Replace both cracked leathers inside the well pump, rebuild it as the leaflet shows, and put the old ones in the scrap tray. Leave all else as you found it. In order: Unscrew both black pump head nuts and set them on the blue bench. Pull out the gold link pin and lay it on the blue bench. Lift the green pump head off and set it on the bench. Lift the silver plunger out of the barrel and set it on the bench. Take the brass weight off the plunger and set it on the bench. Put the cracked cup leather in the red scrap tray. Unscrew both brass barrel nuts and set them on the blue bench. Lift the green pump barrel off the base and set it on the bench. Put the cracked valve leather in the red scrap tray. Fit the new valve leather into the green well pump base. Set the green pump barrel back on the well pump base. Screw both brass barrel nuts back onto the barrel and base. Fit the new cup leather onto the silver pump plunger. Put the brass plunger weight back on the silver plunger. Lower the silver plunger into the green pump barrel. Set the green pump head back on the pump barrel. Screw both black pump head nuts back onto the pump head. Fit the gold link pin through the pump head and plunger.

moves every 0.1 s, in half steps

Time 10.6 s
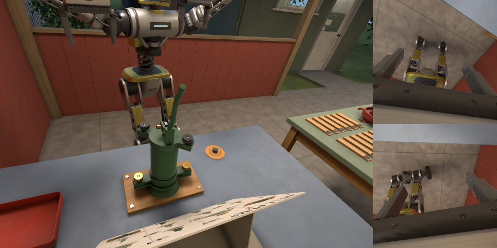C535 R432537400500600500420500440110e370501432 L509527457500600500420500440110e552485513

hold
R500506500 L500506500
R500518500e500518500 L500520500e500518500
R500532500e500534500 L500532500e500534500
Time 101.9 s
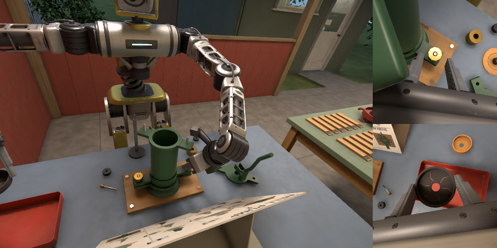C535 R399598310542579455426500432070e337542394 L515614356462582543576500565040e540553402

R451618478500550500500
R459618485500548500500
R464614491500546500500
R471598497500534500500
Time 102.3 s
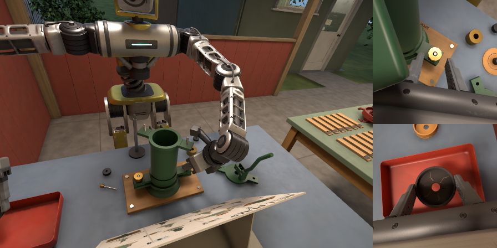C535 R389623306523579443407500463070e340545389 L515614356462582543576500565040e540553402

R480578501500518500500
R488554504500508500500e512510480
R496532505
R501516502
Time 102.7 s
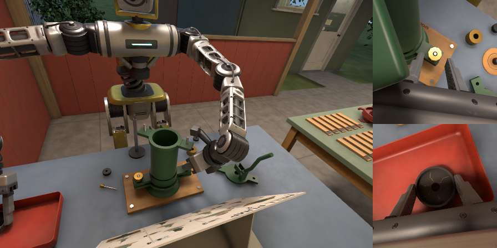C535 R386635306518579441404500471070e343548385 L515614356462582543576500566040e540553402

hold
L498500501
hold
R501500502500500500514
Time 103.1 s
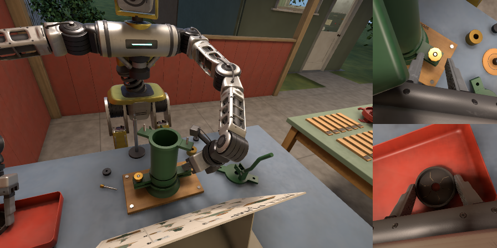C535 R386636306518579441404500471070e343548385 L515614356462582543576500565040e540553402

hold
R500500500
hold
hold
R498494505
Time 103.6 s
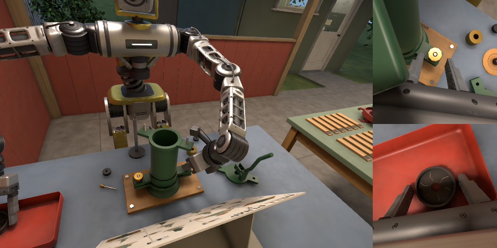C535 R386636307518579441404500471084e343548385 L515614356462582543576500565040e540553403

R497484511
R501470520
R514458524500498500500
R541460533500494500500
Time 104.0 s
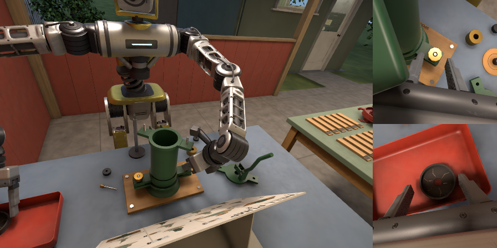C535 R387630310518579441404500471084e340546389 L515614356462582543576500565040e540553403

R575472541500488500460
R600478546503486501460
R613480550503486501473
R617480553503484501500
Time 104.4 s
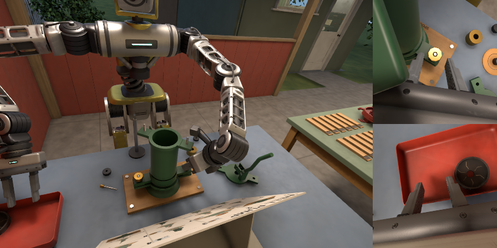C535 R406624320523580444407500462039e342546387 L515614356462582543576500565040e540553403

R617480553503484501500e534510451
R617478553503484501500
R617478553501484502500
R618480555503486501500
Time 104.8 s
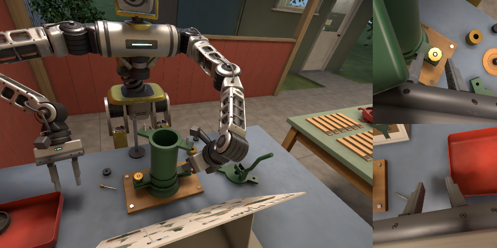C535 R431620331528581448413499451039e350549376 L515614356462582543576500565040e540553403

R617478553502486499500
R615478554502484499500e581516439
R615480554503484501500e594512438
R607482547501486502500e596512446
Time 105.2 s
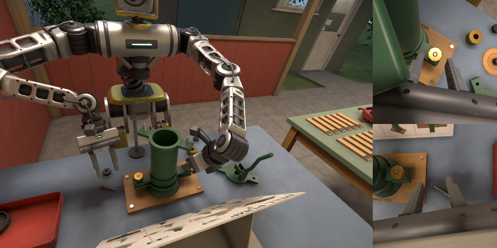C535 R456615343534581453418500442039e368553362 L515614356463582543576500565040e540553403

R594486535501488502500e589510459
R571494516502492499500e568506474
R546502497
R522506491500498500500
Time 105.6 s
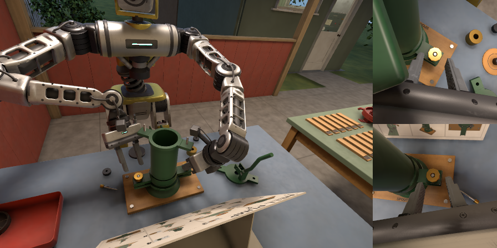C535 R472614347536582455422500438039e383555356 L515614356462582543576500565040e540553403

hold
R502500499
hold
hold
R501504497 L498504501
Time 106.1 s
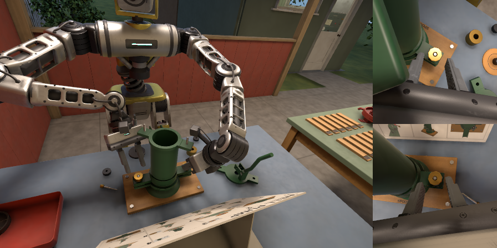C535 R473614346536582455422500437039e384555356 L515614356462582543576500565040e540553403

R504510494 L496510505
R508518489 L492518511
R511526486 L489526514
R511526486 L489526514
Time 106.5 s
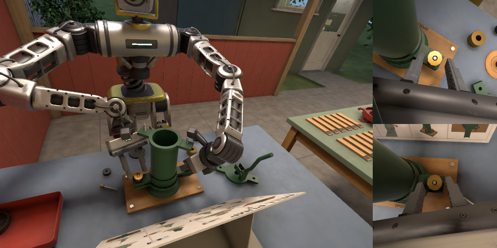C535 R475619344536582455422500437039e385557356 L513619359462582543576500565040e542555404

R510520488 L490520512
R505512493 L494512505
hold
L500502500
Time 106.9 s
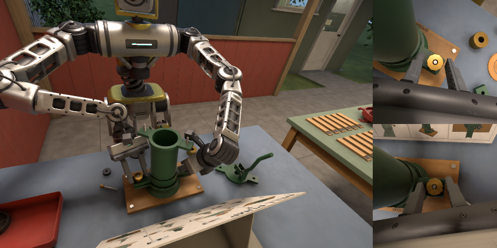C535 R476621342536582455422500437039e387558356 L512621360462582543576500566040e543556404

R501500502500500500460 L500500500500500500460
hold
hold
hold
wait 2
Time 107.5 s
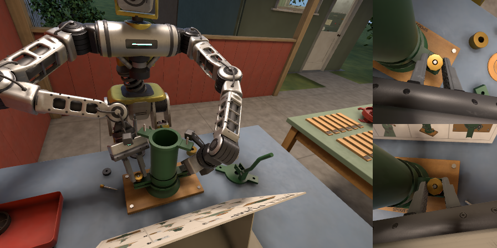C535 R476621343536582455422500437027e387559356 L512621360462582543575500566027e543556405

R500500500500472500500 L499500498500472500500
R501500502500442500500e462466504 L497500499500442500500e566492541
R502500504500432500500e467452501 L496500497498430501500
R502502504500432500500 L496498497498432501500
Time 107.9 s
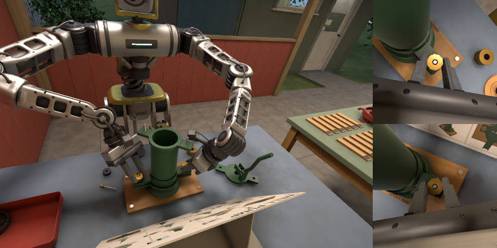C535 R476621343550582473453500412027e381552356 L512621359449582525544500590027e553555411

R500502504500434500500 L498498496501434502500
R499502503500440500500 L498498496501440502500
R499502503500446500500 L498498496499446503500
R500502500500450500500 L499498498498448501500e536488540
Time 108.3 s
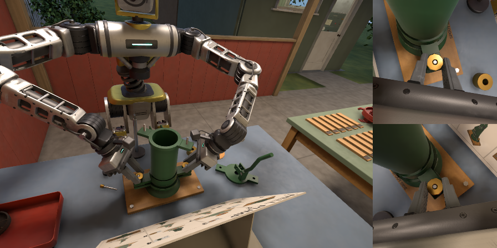C535 R476621343557582497494500400027e380544355 L512621359443582501502500600027e565555422

R500500500500450500500e506518499 L499498498498450501500
R500500500500448500500e504546503 L499498498498450501500
R500500500500446500500e506556504 L498498496498446501500e523478531
R500500500500442500500e517558503 L500500496498442501500e517468525
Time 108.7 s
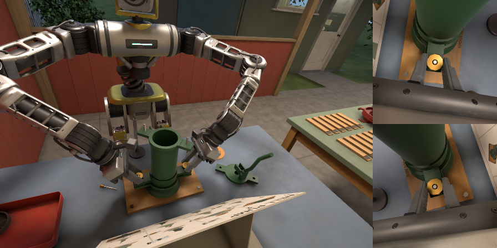C535 R476621344554582519533500406027e381551356 L512621359447582479463500593027e570550430

R498500501500440500500e530554501 L501500497498440501500
R498500501500440500500 L501500497498442501500
R498500501500444500500 L501500497498446501500
R498500501500450500500 L501500497500450500500
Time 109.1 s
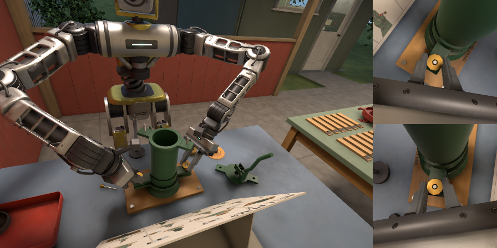C535 R476621344541582540569500428027e389559355 L512621358461582459429501570027e572542431

R498500501500452500500 L499500498501452502500
R497500499500452500500 L499500498501452502500
R497500499500446500500 L499500498500446500500e509596531
R497502499500428500500 L499502498500428500500e498626528
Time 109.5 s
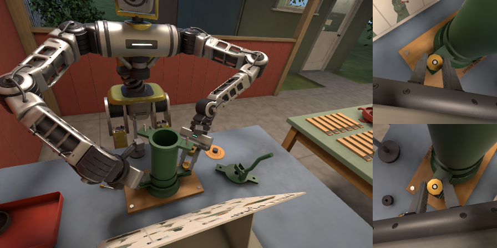C535 R475621345523582553592500460027e401560354 L513621358479582447407501538027e573548433

R497502499500416500500 L502500499499412503500
R497500499500428500500e594490508 L502500499499426503500
R498500496498450501500 L502500499498450501500
R499500498498476501500 L500500500498474501500
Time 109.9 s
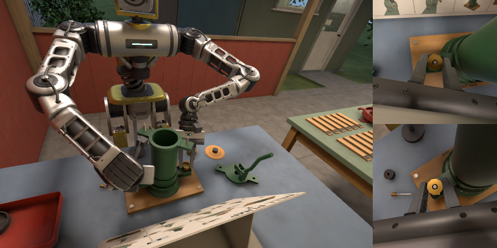C535 R475621345496581558600500506027e420558355 L513621358506582443400501491027e568562431

hold
hold
R501500497497500499511 L500500500500500500511
hold
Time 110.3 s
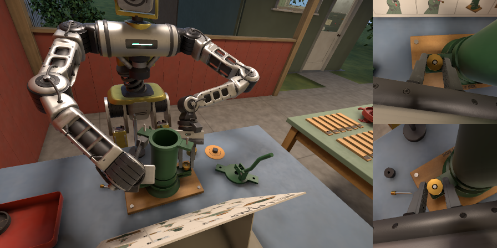C535 R475621345496582557600500507038e421558355 L513621358506582443400500490038e568563430

hold
hold
hold
R500502500500524500500 L500500500500524500500
R502502499500562500500e424502487 L497502499500562500500
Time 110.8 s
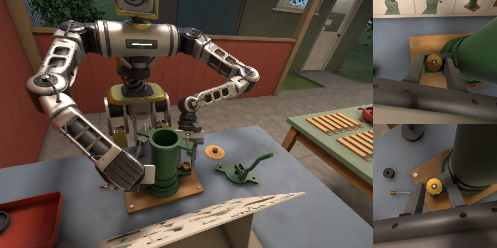C535 R475621345500582557600500501038e419558355 L513621358502582442400500496038e568562431

R502500499500582500500 L498500501500582500500e535446534
R503498501502576499500 L498498501500576500500
R503498501502566499500 L498498501501564502500
R502500499502560499500 L498502501503560501500
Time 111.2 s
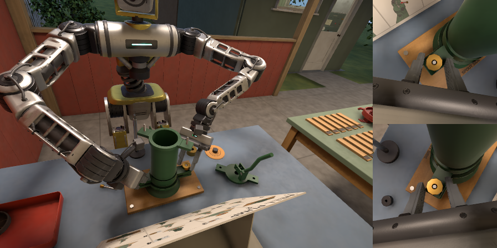C535 R476621345530582549586500448038e399559354 L512621358472582450413500549038e574553436

R501500497500558500500 L500500500500558500500
R502500499500558500500 L498498501499558498500
R502500499500558500500e448488508 L498500501499558498500
R501500497502558499500e456476507 L496500502500560500500e490538494
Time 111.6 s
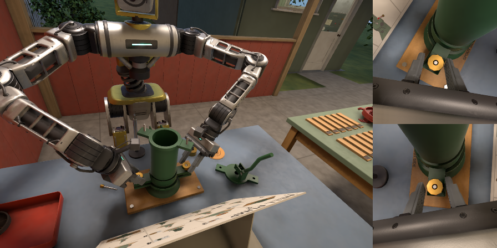C535 R476621344547582532556499417038e386558356 L512621358455582466440501580038e573550434

R501500497502558499500 L497500504501560502500
R501500497500560500500 L498500505500560500500e480538479
R499502498501560502500 L497500504498562501500
R499500498501562502500 L497502504500564500500
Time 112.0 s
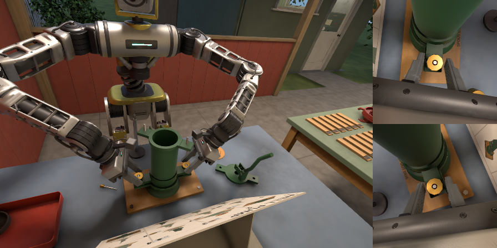C535 R476621344556582509516500401038e379553357 L512621359444582489481500598038e569558430

R499500498500564500500e484508508 L499500503500564500500
R502500499502566499500e483542515 L499500503499566498500
R500502496502568499500e492566520 L501500502499568498500
R499500494500572500500e505578522 L501500502500570500500
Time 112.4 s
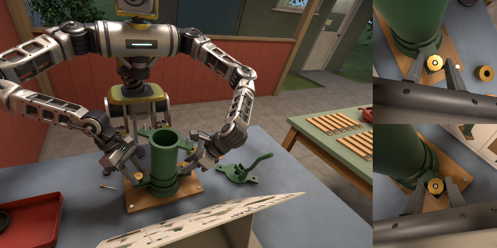C535 R476621344554582483469500405038e376560360 L512621359445582516529500596038e559559418

R499500494498580501500 L502502504500578500500
R497498495498588501462 L504500503499586498462
R498498496499564498500 L503500501499562498500
R499500498499528498500 L500500500499526498500
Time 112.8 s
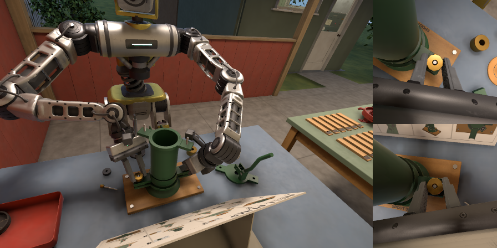C535 R476621343537582456424500435028e383572362 L512621360461582543574500567027e544559406

hold
R500500500500498500500
R502500499500476500500 L499500498500476500500
R503500501500448500500 L499500498500448500500e558500538
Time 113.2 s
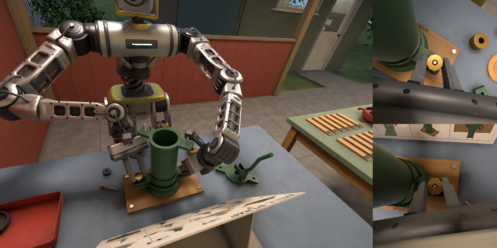C535 R476621343539582458426500432027e383572362 L512621360460582541571500570027e545559407

R502502504500430500500 L498500496500430500500
R502502504500426500500e468452494 L498500496500426500500
R500502504500426500500 L498500496500424500500
R499502503500428500500 L498500496500426500500
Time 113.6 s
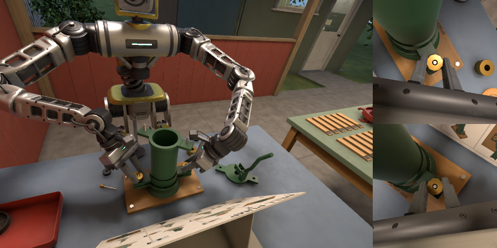C535 R476621343555582483471500404027e375562361 L512621359445582515526500597027e560560419

R499502503501430502500 L500500496500430500500e551492560
R499502503501430502500 L501500497500432500500
R499502503500430500500 L501500497500432500500e538478548
R499502503500432500500 L501500497500432500500
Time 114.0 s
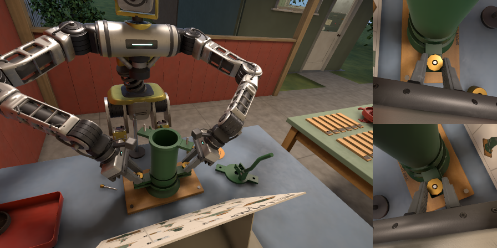C535 R476621344556582513523500403027e379560358 L512621359445582485474500597027e570557431

R498500501500432500500e545506486 L503500496500432500500
R498500501500432500500 L503500496500432500500
R498500501500434500500 L502500499500434500500
R498500501500436500500 L502502499500438500500e505518518
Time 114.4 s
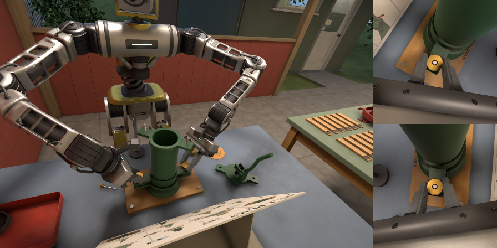C535 R476621344543582538566500425027e389561356 L512621358459582460431500572027e574553436

R498500501500436500500 L500502500500438500500e497554521
R497502499498430501500 L500502500500430500500e488578520
R497502499498414501500 L502502499500414500500e471592506
R497502499498412501500 L502500499498410501500
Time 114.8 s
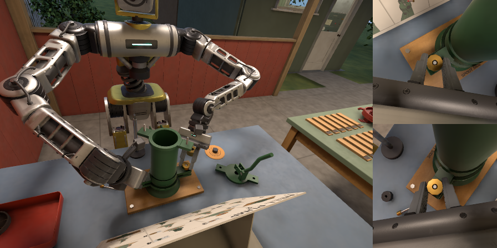C535 R475621345517581555596500470027e407561354 L513621358485582445404501527027e571567439

R496502497498430501500 L502500499498428501500
R499500498498454501511 L500500500498456501511
R499500498 L500500500500480500500
R499500498498494501500
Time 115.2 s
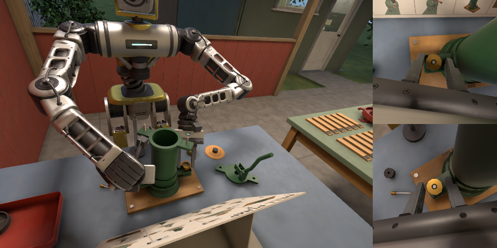C535 R475620345496582558600500507038e421560355 L513621358506582443400500490038e565574435

L502500499500498500500
R500502500500514500500e482494496 L500500500500514500500
R503502501500552500500 L498502501500554500500
R504500498500584500500 L498502501502584499500e540446531
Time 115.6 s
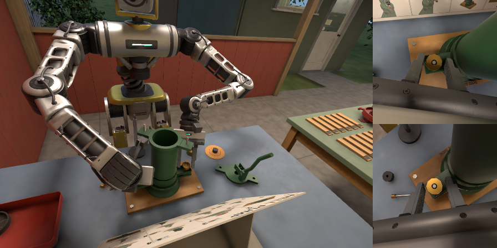C535 R475621345501582557600500499038e415560354 L513621358501582442400500499038e568572438

R502500499500588500500 L498500501502586499500
R502498499500580500500 L498498501501578502500
R504500498500574500500 L499500503501574502500
R504500498500572500500 L498500501500572500500
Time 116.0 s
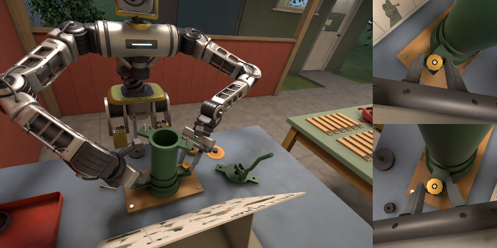C535 R476621344537582543577500436038e394561355 L512621358465582455421500561038e573562440

R501500497502572499500e430492513 L498500501500572500500
R501500497502572499500e438478511 L496498502498574501500
R501500497500570500500 L497498504498572501500
R501500497500570500500 L496500505500570500500e475500455
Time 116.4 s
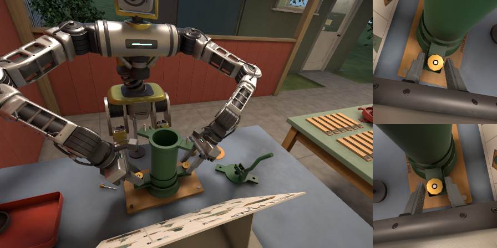C535 R476621344554582519534500406038e381558357 L512621358447582478463500593038e571562435

R501500497500568500500 L497502504500570500500
R501500497502568499500e476504510 L499500503500570500500
R502500499502570499500e484538517 L500500504500570500500
R499502498500572500500e494566523 L499498503499572498500
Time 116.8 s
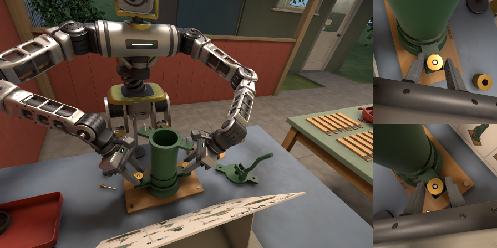C535 R476621344556582491484500401038e376560360 L512621359443582508513500599038e563562423

R499500494500576500500e509582527 L501500502499574498500
R498500492500582500500 L501502502500582500500
R496500493500590500462 L502502504500588500462
R498498496497568499500 L501500502500566500500
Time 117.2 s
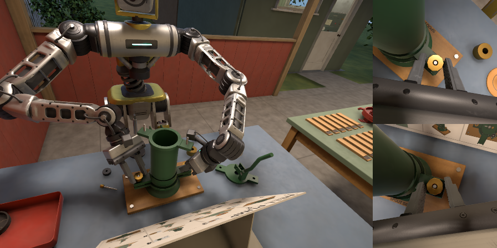C535 R476621343542582461432500427027e381575364 L512621360457582539567500575027e547561408

R499498498497532499500
L502500499497506499500
R502498499500498500500
R502498499500478500500 L499500498499478498500
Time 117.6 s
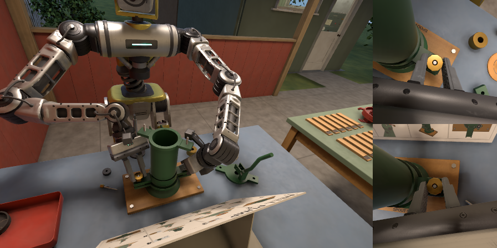C535 R476621343536582455422500437027e384577364 L512621360462582544576500565027e543561406

R503498501500450500500 L498500496499450498500e555500537
R503500501500430500500 L498500496497430499500
R502500504500422500500 L498500496498422501500
R502500504500420500500 L500500496498420501500
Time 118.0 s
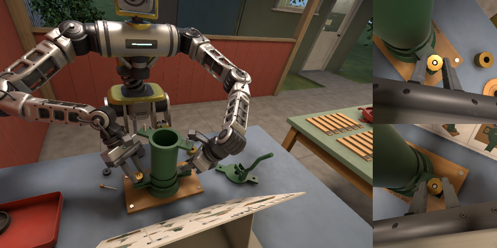C535 R476621343552582476458500409027e376570363 L512621359448582523539500592027e556562416

R501500502500422500500 L500500496498422501500e563502571
R501500502500426500500 L500500496498424501500
R501500502500428500500 L500500496498426501500
R501500502500426500500 L503500496498426501500e539488554
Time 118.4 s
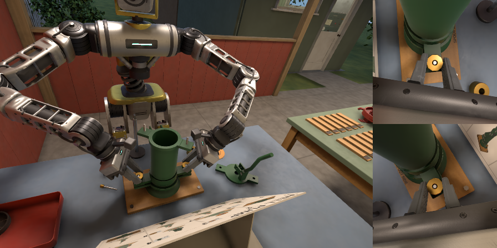C535 R476621344557582508513500401027e377565361 L512621359444582490483500599027e568562430

R499500503500426500500 L503500496500426500500
R499500503500426500500 L503500496500426500500
R498500501500428500500 L504500498500428500500
R498500501500428500500 L502502499500430500500e506518524
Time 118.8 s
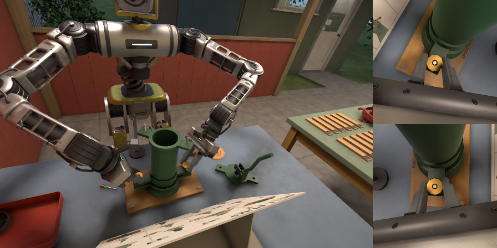C535 R476621344545582536563500422027e388566357 L512621358457582462434500575027e573559438

R498500501500430500500 L502502499500432500500e494550523
R498500501498428501500 L500502500500428500500e480576519
R498500501498416501500e602480488 L502500499500416500500e465584507
R497500499500410500500 L503500501500410500500
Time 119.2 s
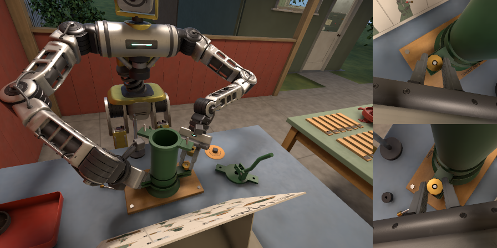C535 R475621345519582555595500468027e406564355 L513621358484582445404501529027e570572442

R497500499500428500500 L503500501501426502500
R497500499498452501500 L501500502501450502500
R499500498498476501500 L501500502501474502500
hold
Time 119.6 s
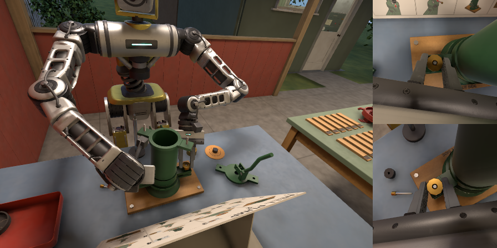C535 R475621345496582558600500506027e420562356 L513621358506582443400501490027e563579437

hold
R499500498497500499511 L498500501501500502511
hold
R499500498500500500500
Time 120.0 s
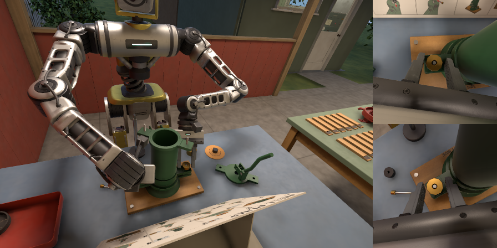C535 R475621345497582557600499507038e420562356 L513620358506582443401500490038e563580437

L501502502500500500500
R501500502500510500500 L501502502500510500500
R501502502498548501500e438500489 L498502501502550499500
R502502499498586501500 L496500500502586499500e549442529
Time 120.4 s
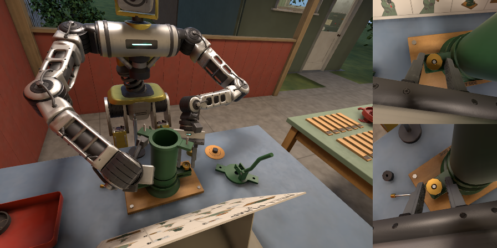C535 R475621345505582557600500492038e415562355 L513621358498582443400500505038e566577439

R502500499500594500500 L497498499500592500500
R504498498502584499500 L498498501498584501500
R504498498502578499500 L498498501499578503500
R502500499502578499500 L500498500500578500500
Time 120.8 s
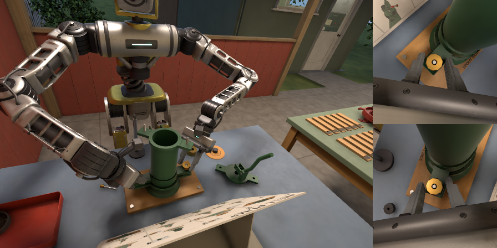C535 R476621344537582543575500434038e393564356 L512621358464582455422500563038e572567442

R501500497502576499500 L498498501500578500500
R501500497502576499500e436488515 L497500504500578500500
R501500497500576500500 L497500504500576500500
R501498497500576500500 L497500504500576500500
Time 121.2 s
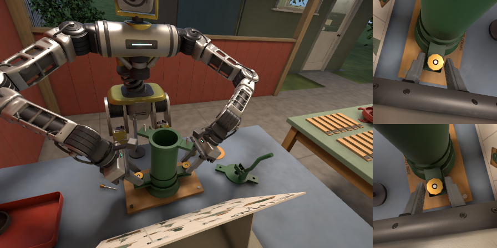C535 R476621344555582516528499404038e379562359 L512621358446582482468500595038e569566435

R501500497502574499500e471506515 L497500504500576500500
R501502497502576499500e482538523 L499500503500576500500
R501502497502580499500e495568530 L500500504500580500500
R500500496500582500500e514588536 L500500504499582498500
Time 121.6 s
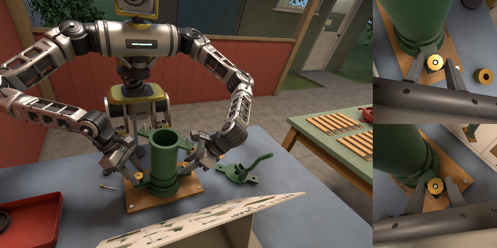C535 R476621344555582485473500404038e375569363 L512621359444582514524500597038e559566421

R498500492500586500500e534592536 L502500504499586498500e428476425
R496500493500592500462e554578526 L504500503499590498462
R495500496500570500500 L503500501500566500500
R499498498498532501500 L500500500500530500500
